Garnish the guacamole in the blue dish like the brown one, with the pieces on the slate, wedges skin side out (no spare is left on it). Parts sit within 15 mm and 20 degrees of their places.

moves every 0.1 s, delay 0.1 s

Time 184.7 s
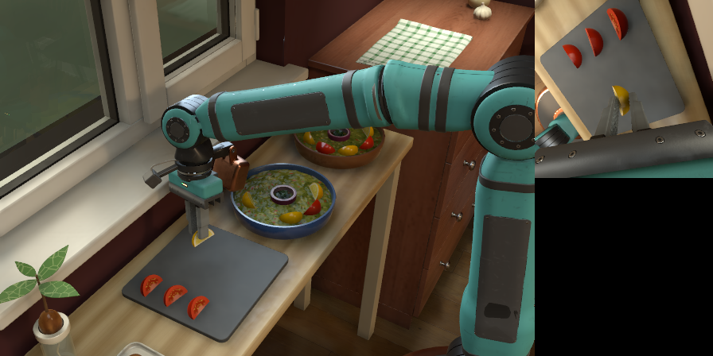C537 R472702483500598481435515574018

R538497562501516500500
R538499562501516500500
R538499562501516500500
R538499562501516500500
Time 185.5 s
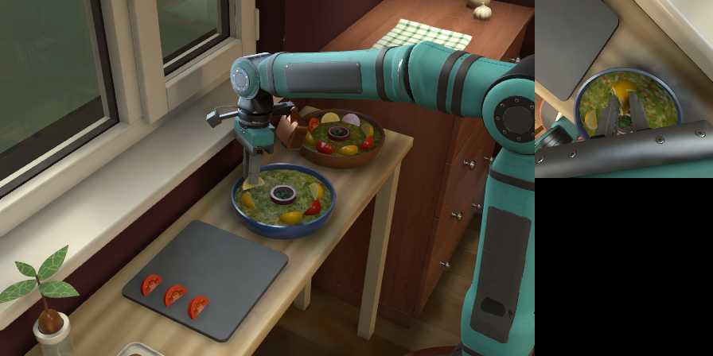C537 R495701522493598483464513592018

R528515546501512500500
R520519533501508499500
R512520518501505499500
R505518508
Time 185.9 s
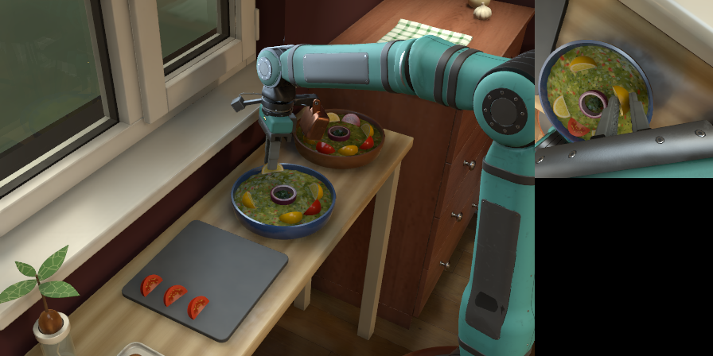C537 R504707537491598485477513596018

R502514502501501500500
R501509500
R501505499
hold
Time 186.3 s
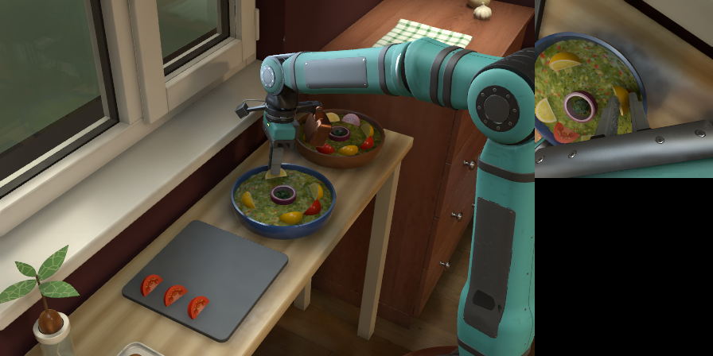C537 R504711538491599485477512597018

R500500499
hold
hold
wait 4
R500499498500500500506
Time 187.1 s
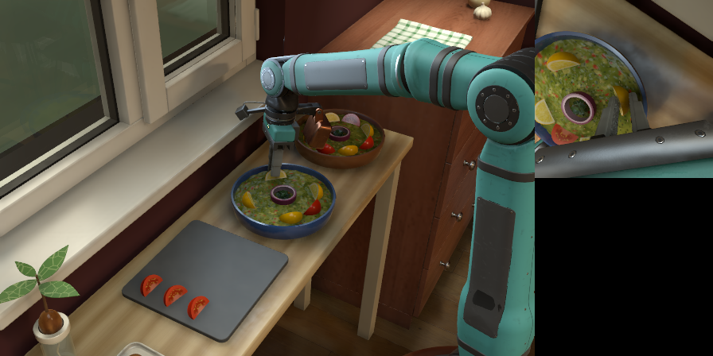C537 R504712538491599485477512597018

hold
hold
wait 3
R500494500
R500490500
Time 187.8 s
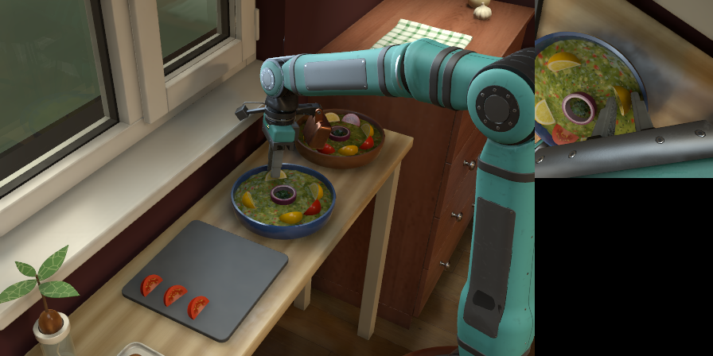C537 R504712538491599485477512597024

R500483499
R500480497500499500514
R497479490500497500500
R493481480500495499500
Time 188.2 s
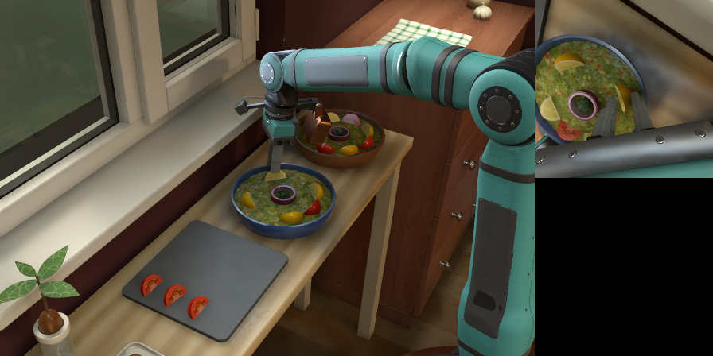C537 R504707538491599485477512597037

R486487463500491499500
R481493448500487498500
R477498437500484498500
R474499432500483497500
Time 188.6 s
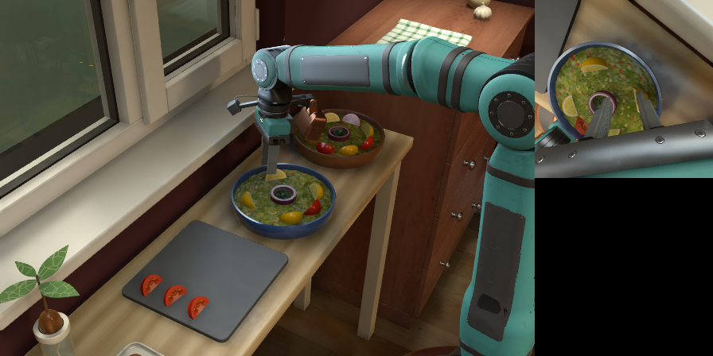C537 R499703525495599485467513593038

R474499431500483497500
R474499430500482497500
R474499430499482498500
R474499430499482498500
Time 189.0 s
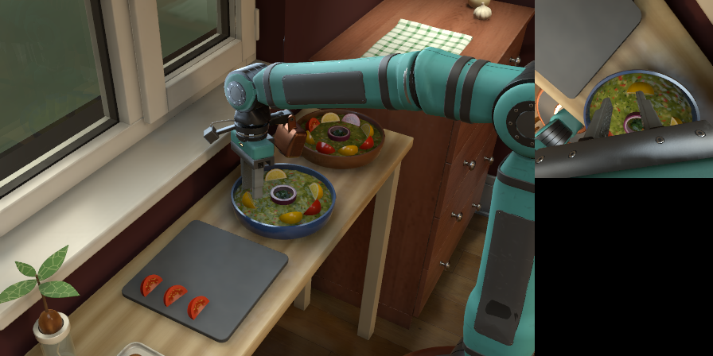C537 R491703502502599485449514585038

R474499430500482498500
R474499431500482498500
R474499430500482498500
R474499430500482498500
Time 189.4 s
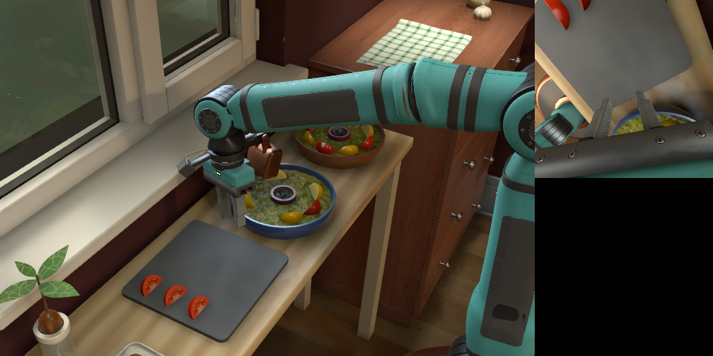C537 R481703476508599487431515571038

R474501430500482498500
R474504431500483498500
R476511437500484498500
R479517445501486498500
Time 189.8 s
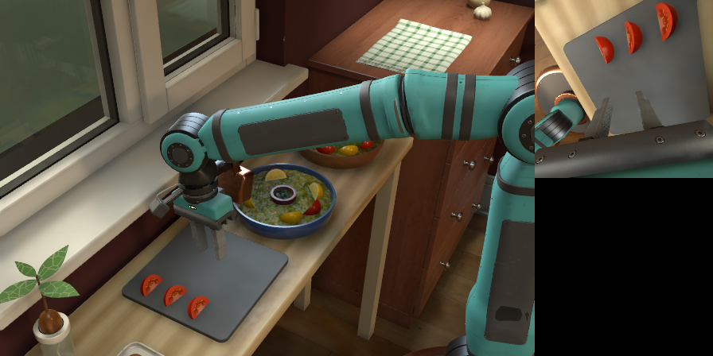C537 R472704453514599490419517556038

R485519460500490499500
R491516475500494500500
R497510489
hold
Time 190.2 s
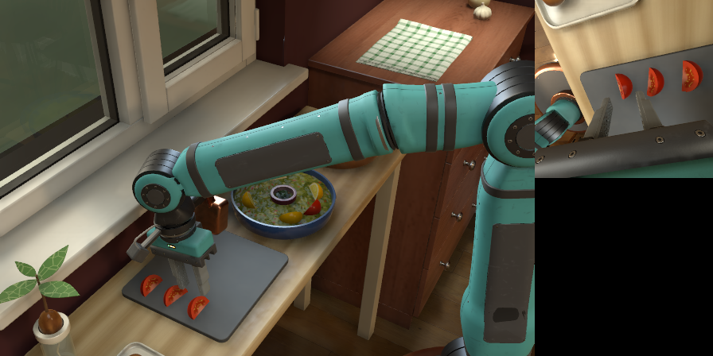C537 R468710443516598492414518548038

hold
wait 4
R501498501
hold
hold
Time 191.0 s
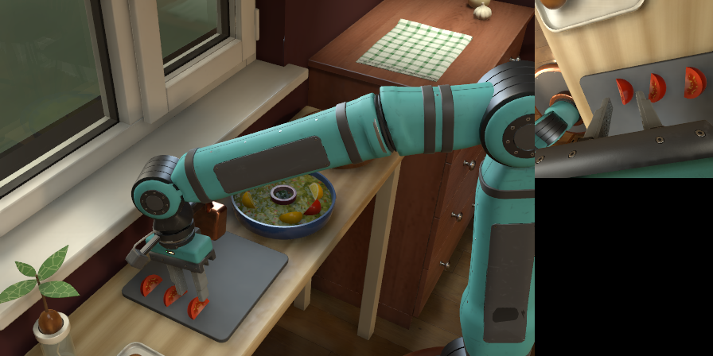C537 R468711443515598492414517548038

R501502500
R501505500
R501509501
R501511501500500500497
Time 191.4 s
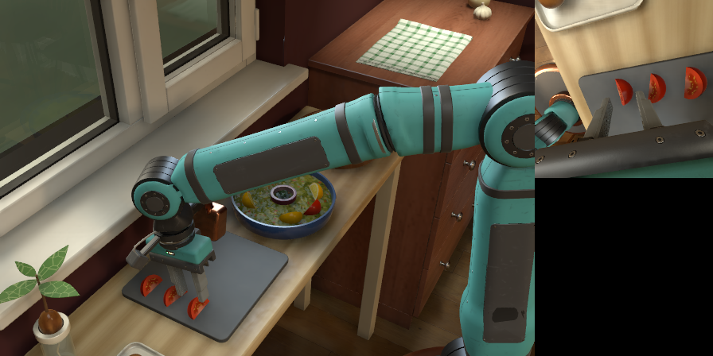C537 R467712443515598492414517548038

R502513501
R501513500
R501510500
R501506500
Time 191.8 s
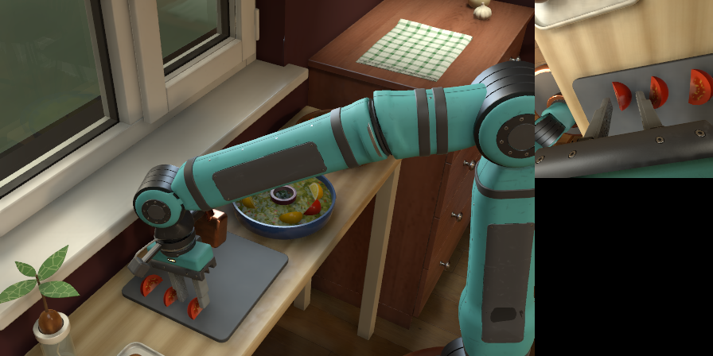C537 R468717443515598492414517548035

R501503500500500500497
hold
R501499500500500500497
hold
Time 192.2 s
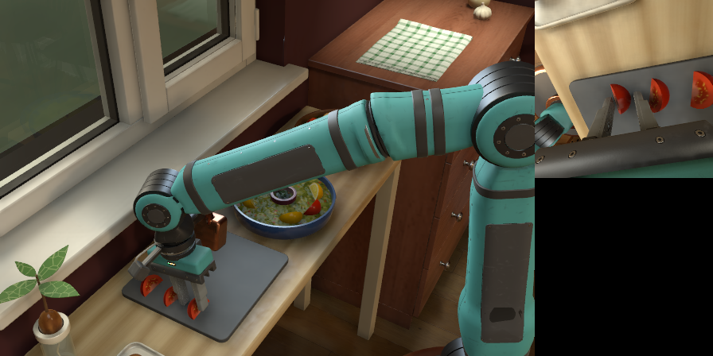C537 R467718443516598492414518548029

R501498500500500500497
hold
R501499500500500500497
hold
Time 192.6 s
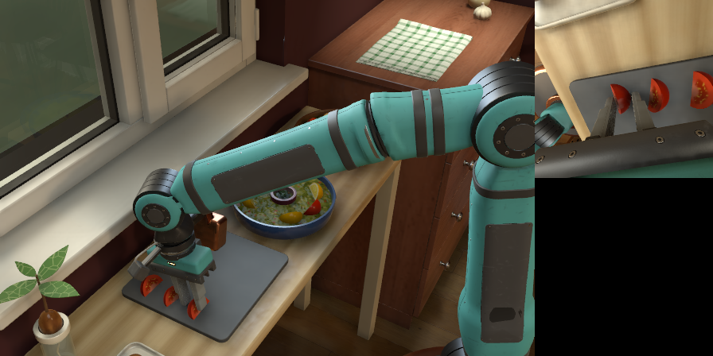C537 R467718443516598492414518548023

R502499500500500501497
hold
hold
R501495500
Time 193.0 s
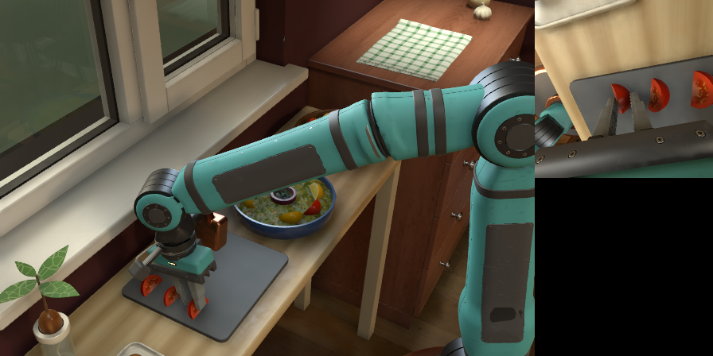C537 R468718443515599492414517548021

R501489500
R502479501500499500500
R503471502500498500500
R511466508500492500497
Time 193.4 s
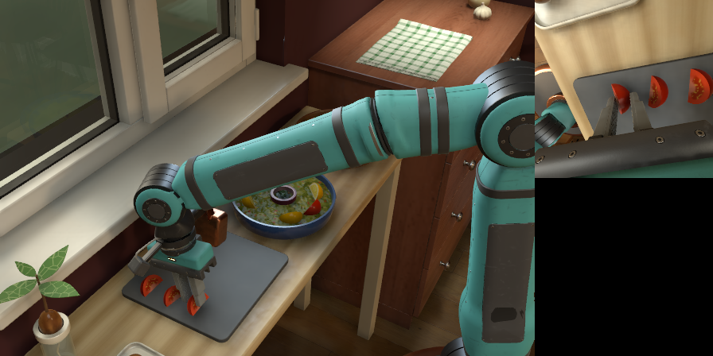C537 R468711443515599492413517547021

R521465516500484500496
R534470527500472501508
R543477537500463501500
R547486546501457502500
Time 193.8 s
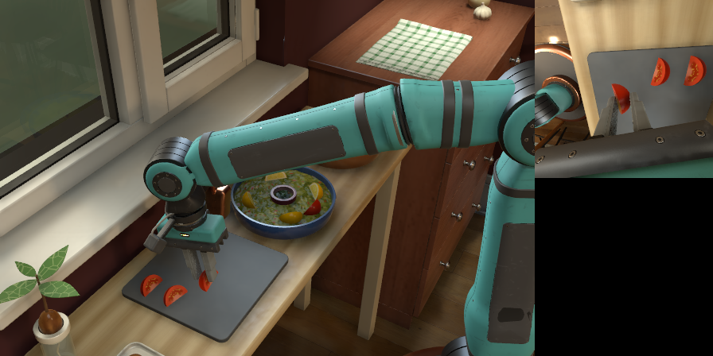C537 R479702452516599497403516516020

R546493551501455502500
R541497556501454502500
R536499560500454501500
R529500566500454501500
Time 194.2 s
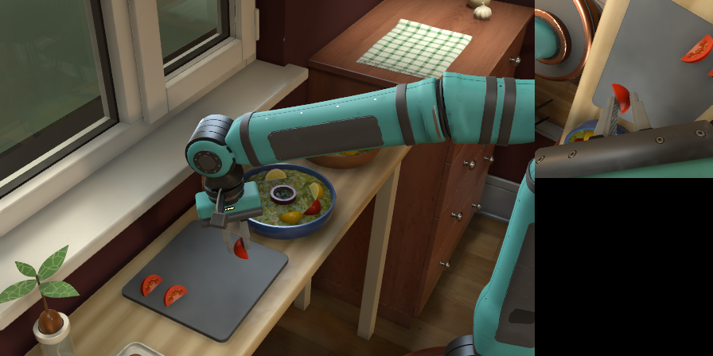C537 R492701471513599504408514464020

R523502569500454501500
R518506570500456502500
R514511566500459502500
R509517553501468501500
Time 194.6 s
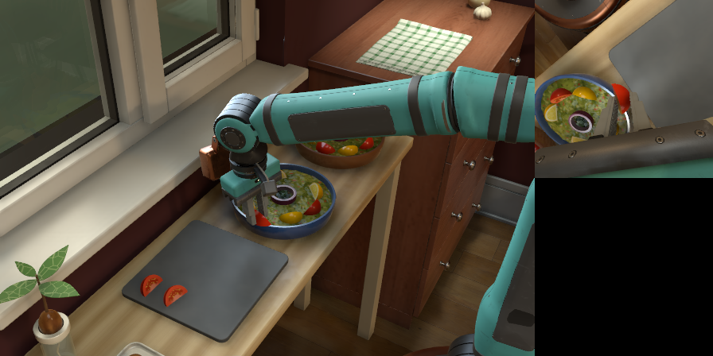C537 R497703491509599508432512428020

R506520536501478501500
R503520519
R502518508500495500500
R500513503
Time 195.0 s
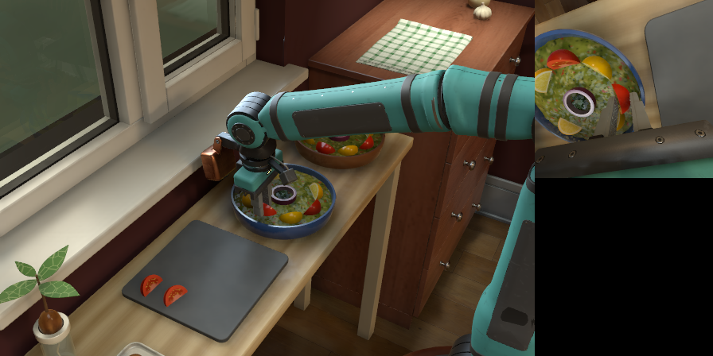C537 R499709501506599510447512416020

R500508500
hold
R501500499
hold
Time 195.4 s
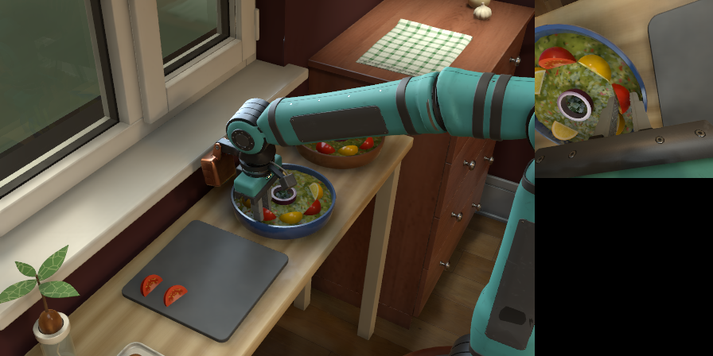C537 R498712501507599510448512415020

hold
R501499500500500500510
R501499500500500500506
hold
hold
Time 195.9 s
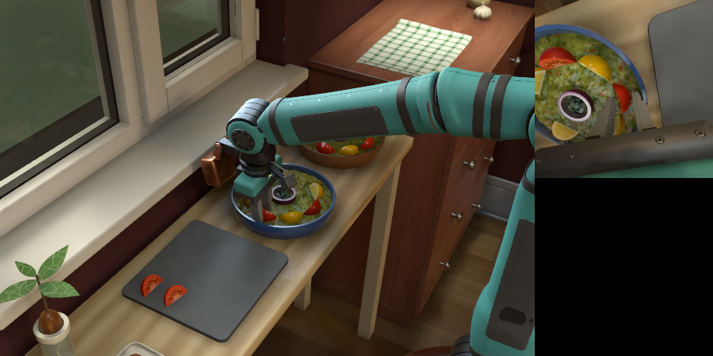C537 R498712501507599510448512415026

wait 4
R500499499
hold
hold
R501499499
hold
hold
R501495500
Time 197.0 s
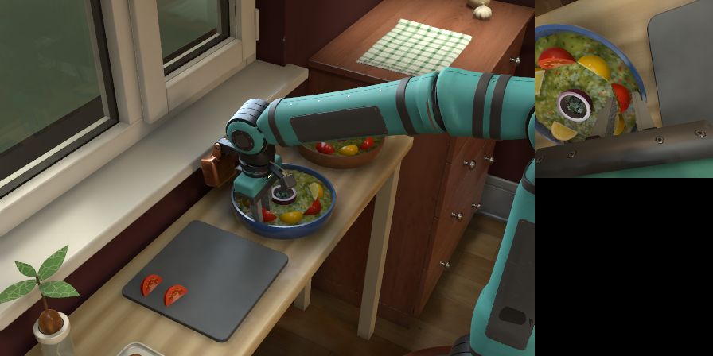C537 R498712501507599510448512415026

R501490500
R501483499
R499479498500499501511
R495479492499495501500
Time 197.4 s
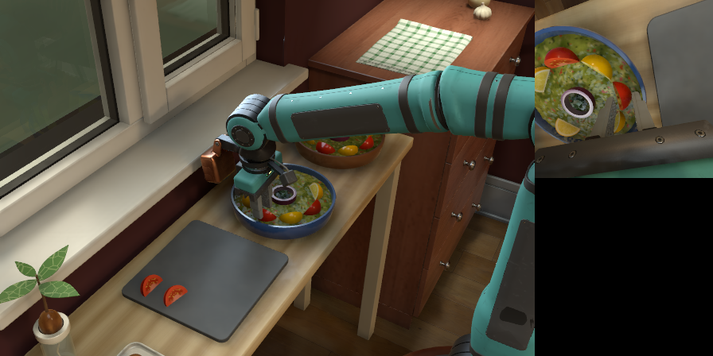C537 R498707501506599510448512415037

R489481486498489502500
R479488474496480502500
R471493464495472502500
R464498456493466502500
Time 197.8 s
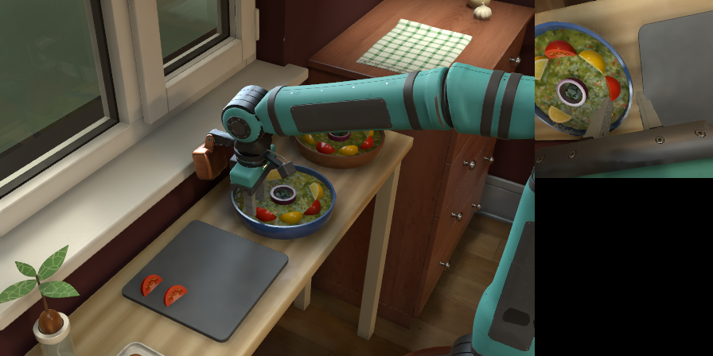C537 R492703494503600508465508407037

R461499453492463502500
R460499452491462501500
R460499451491461500500
R460499451491461499500
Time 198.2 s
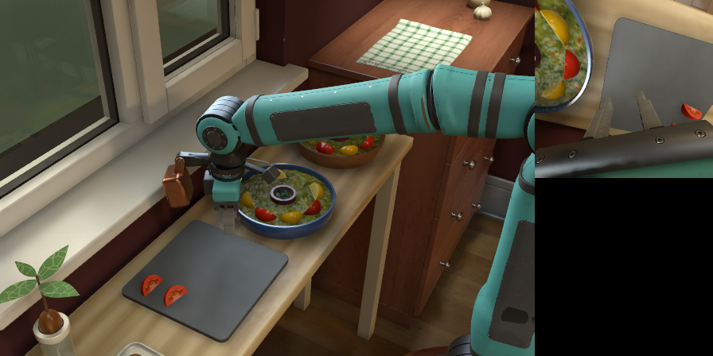C537 R479703478501600499508499400037

R460500450491462499500
R460501451492462498500
R461505451492463497500
R464511455493465496500
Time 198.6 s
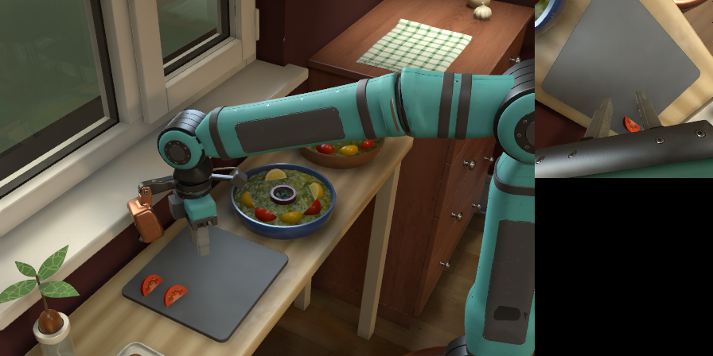C537 R464704459507599491554489417037

R469517461494469496500
R478519472495478497500
R487516483497487498500
R495510492498494499500
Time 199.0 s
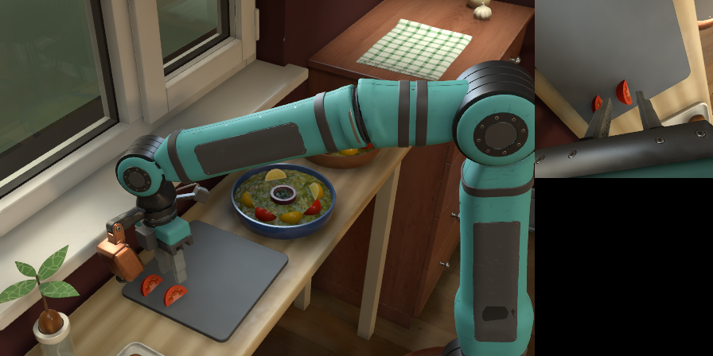C537 R456710450513599489573483434037

hold
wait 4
R501498501
hold
hold
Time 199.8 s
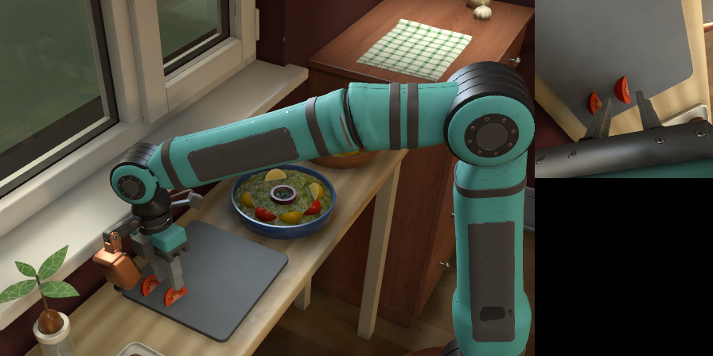C537 R456711450513598488573482435037

R501501501
R501504500
R501509500
R501512500500500501497
R501513500
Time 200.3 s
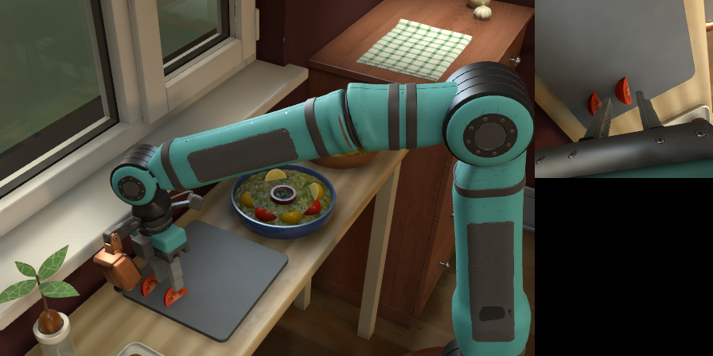C537 R456713450513598488573482434037

R501512501
R501509500500500500497
R501506500
R501502500500500500497
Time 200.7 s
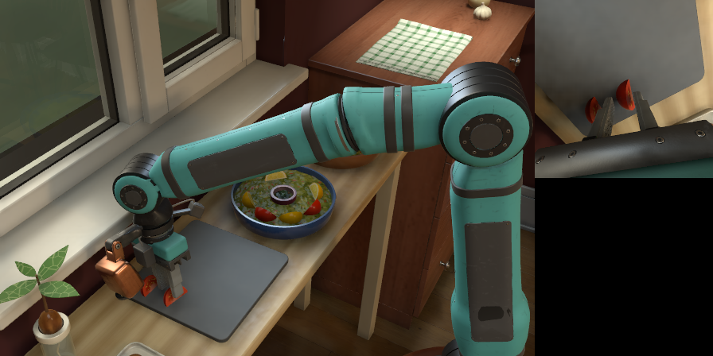C537 R456717450513598488574483435031

hold
R502499500500500500497
hold
R501499500500500500497
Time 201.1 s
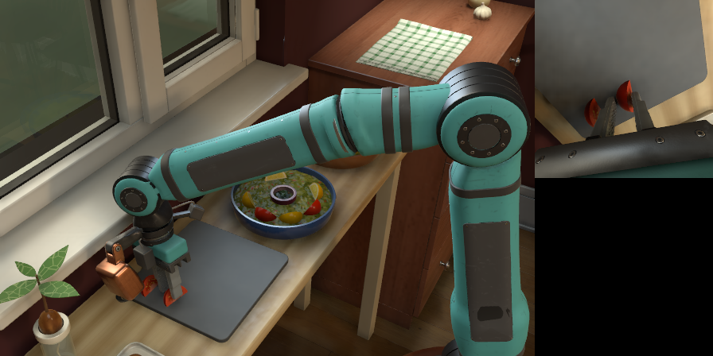C537 R456718450513598488574482435025

hold
R501498500500500500497
hold
R501496500
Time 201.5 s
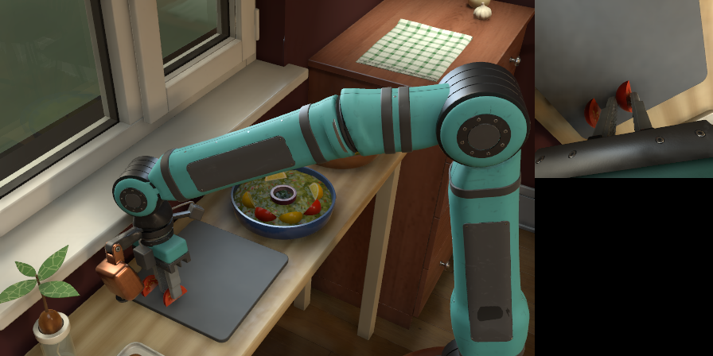C537 R456718450513598488574482435021

R501491500
R502483501
R502474502
R505467508501500501500
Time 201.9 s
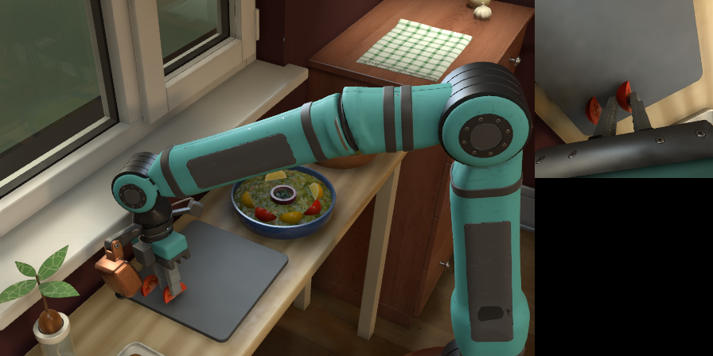C537 R456714450513598488574482435021

R509465518501499502500
R516468532502498502500
R522475546502497503500
R526483555503496503500
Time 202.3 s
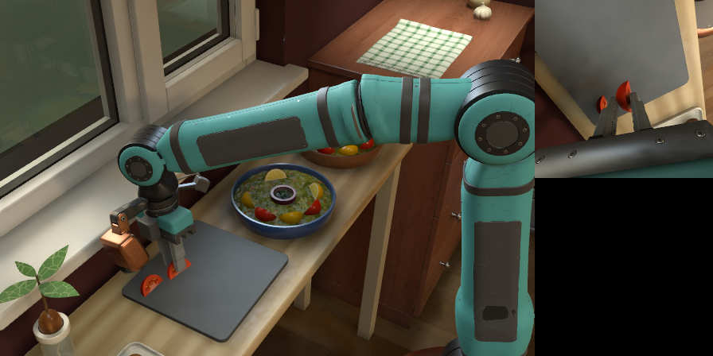C537 R461703461511599490575486436021

R529491560503496504500
R530495561504496504500
R530499562504496504500
R530499562504496504500
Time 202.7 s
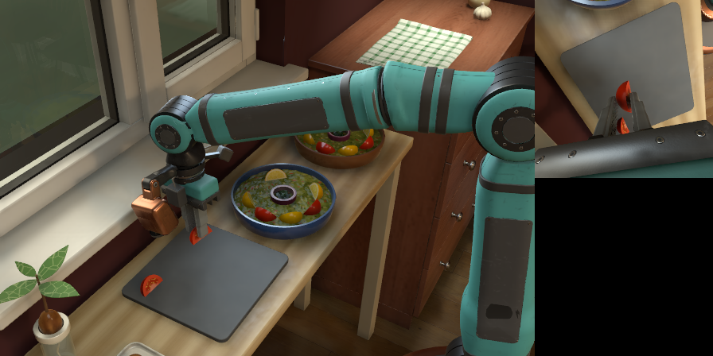C537 R469701479507600494578491439021

R530499562504496504500
R530499562504496504500
R530500562504496504500
R530500562504496504500
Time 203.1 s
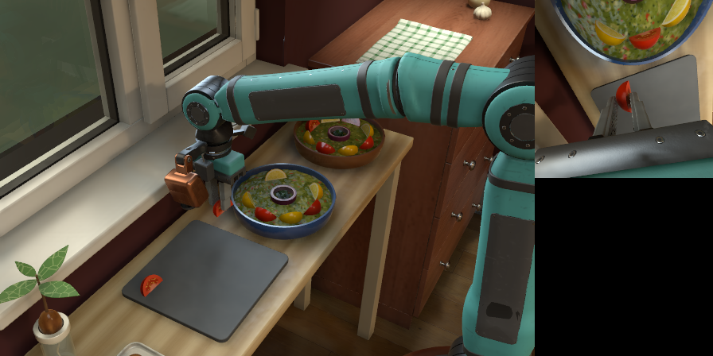C537 R479701500502600498582497442021

R530500562504496504500
R529503560503496504500
R527508556503497504500
R522514546503497503500
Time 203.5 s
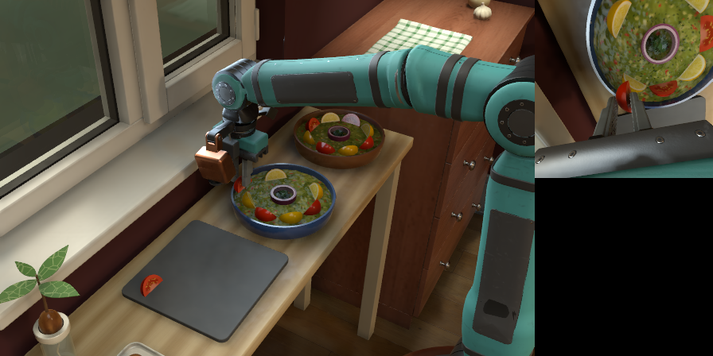C537 R488702521497600500584502446021

R515518532
R509519518
R504518508
R502514502
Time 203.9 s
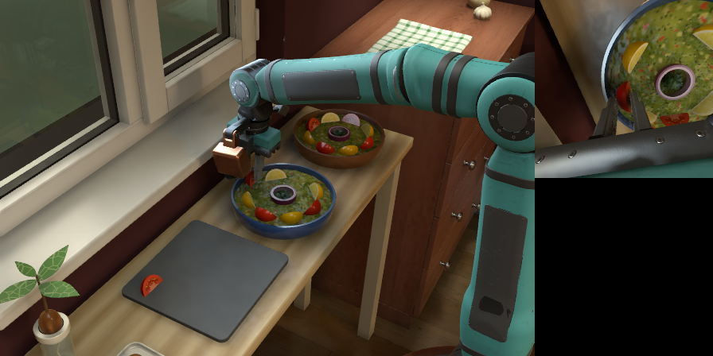C537 R492709529496600502585505447021

R501509500
hold
R500501499
hold
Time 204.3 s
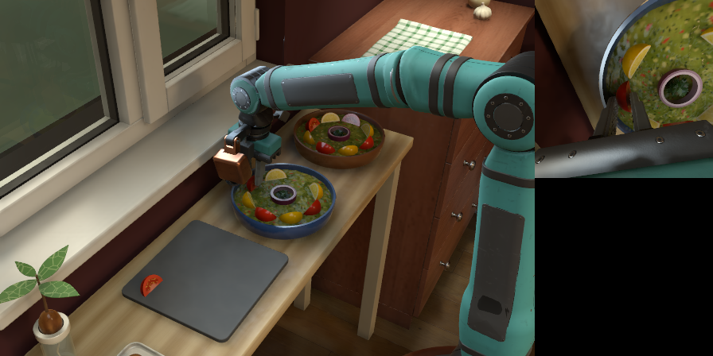C537 R492711529496600503585505447021

hold
R501499500
R501499500500500501506
hold
hold
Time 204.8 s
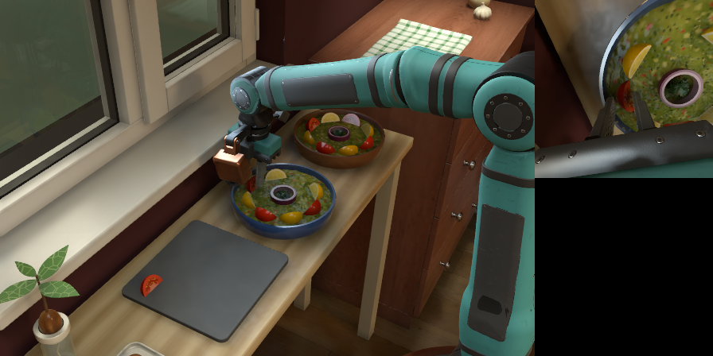C537 R492711529495600502585505447027

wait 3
R500499499
hold
hold
R501495499
R501490499
R501484499
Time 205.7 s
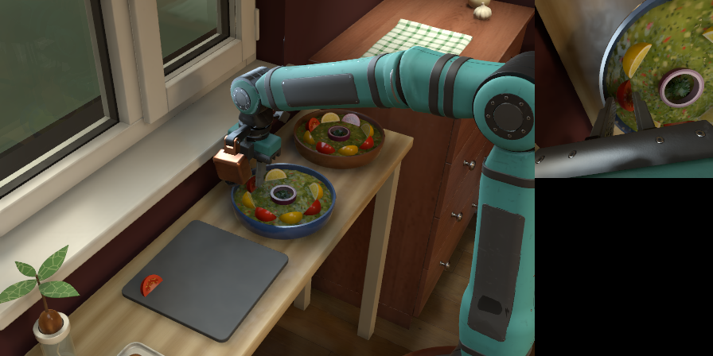C537 R492710529495600502585505447027

R500480497500500500511
R498480491
R495482481
R490489466501500501500
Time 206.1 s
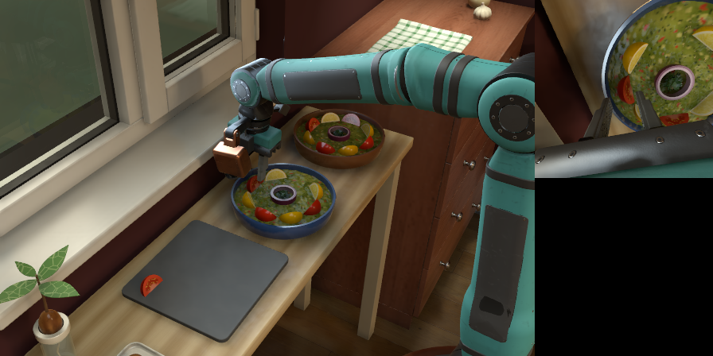C537 R492705528495600502585505447038

R486494453
R482497443502500502500
R480498439501500502500
R477498439501500503500
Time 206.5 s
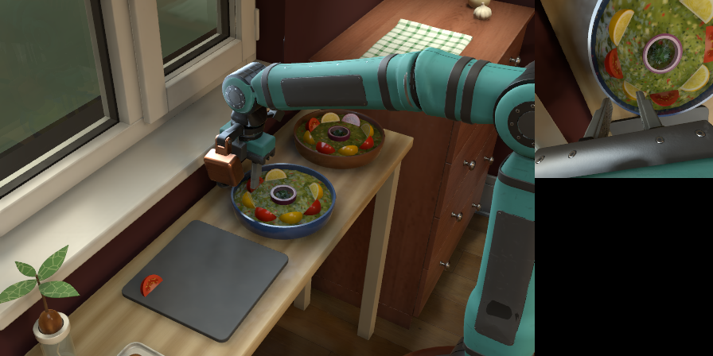C537 R487703513494600504585507447038

R475499440501500503500
R471499442501500503500
R469499444
R466499446500500503500
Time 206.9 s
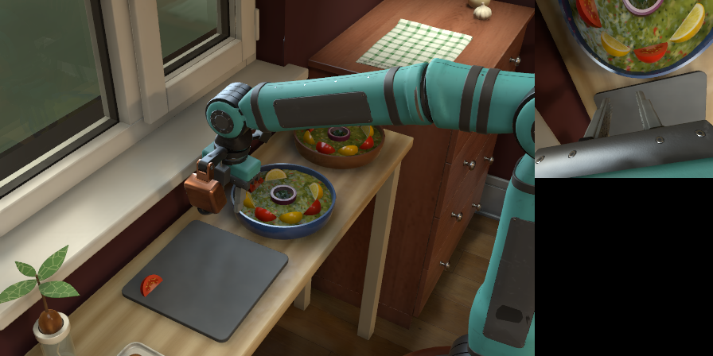C537 R478703493491599506584511447038

R463499448501499503500
R460499450
R457499452501500503500
R454502455
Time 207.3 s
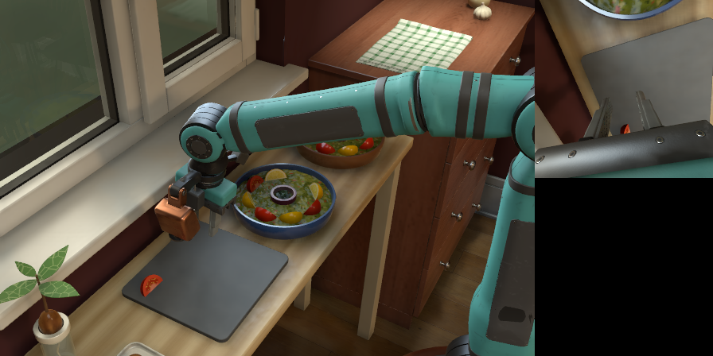C537 R464703473489599508584514448038

R453505457501500503500
R455511461
R461517466
R472518476500500502500
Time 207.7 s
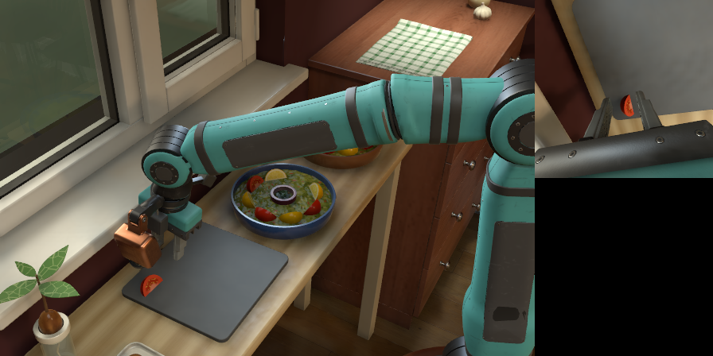C537 R449706460487599509584516448038

R483515485
R493509493
hold
hold
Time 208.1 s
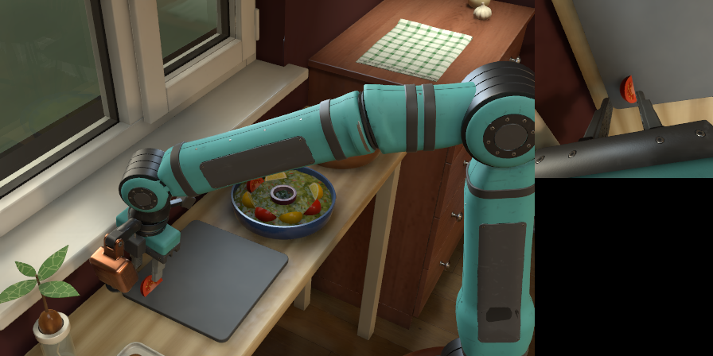C537 R444711456486599509584517448038

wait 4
R501498501
hold
hold
R502501500
R502504500
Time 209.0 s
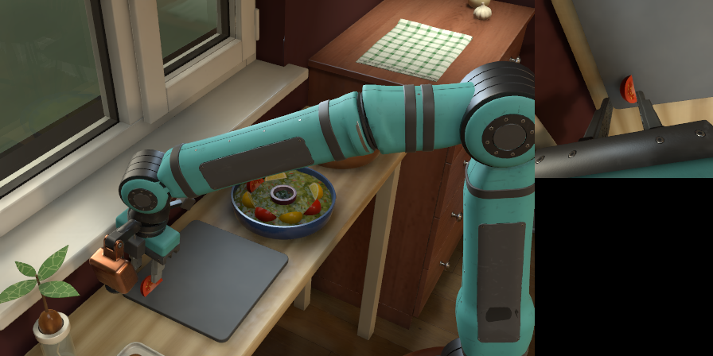C537 R444711456485599509584517448038

R502508500
R502511501
R502512501
R502512500
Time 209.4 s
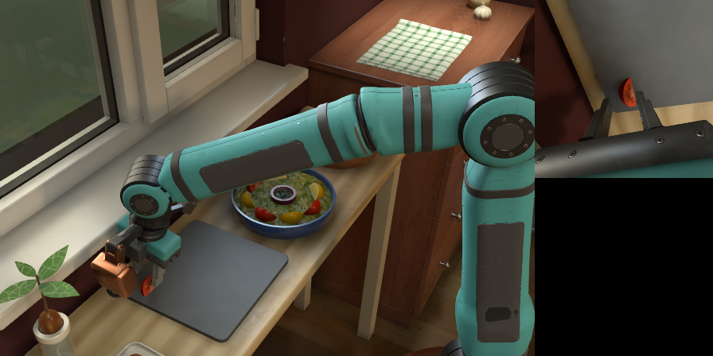C537 R444714456485599509584517448038

R501509500
R501506500
R503502499498499498500
R506500497497499495500
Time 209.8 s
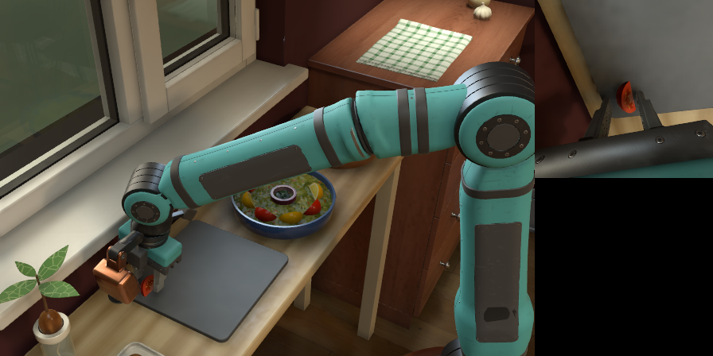C537 R445717456486599508584516448038

R510499494494500490500
R513499492492500487497
R515499491490500484500
R515500491490500484500
